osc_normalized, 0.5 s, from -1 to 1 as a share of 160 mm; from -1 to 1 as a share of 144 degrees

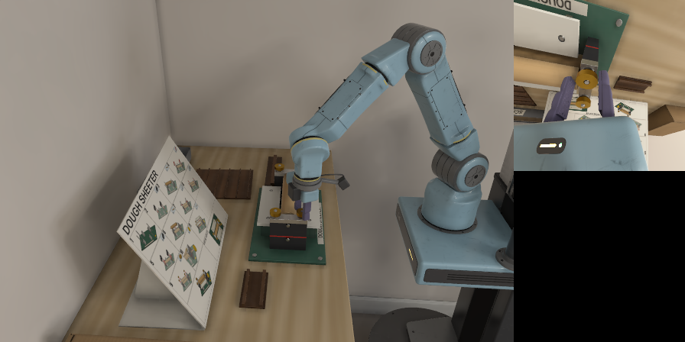R 487 206 128, 0 -1 -100, -43 91 -1, 38. Base. Camera 521 1126 783, 8 -86 -50, -100 -9 -1

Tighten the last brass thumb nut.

[-0.057, -0.099, -0.002, -0.001, 0.006, 0.417, -0.05, 0.000, 0.000, 0.000]
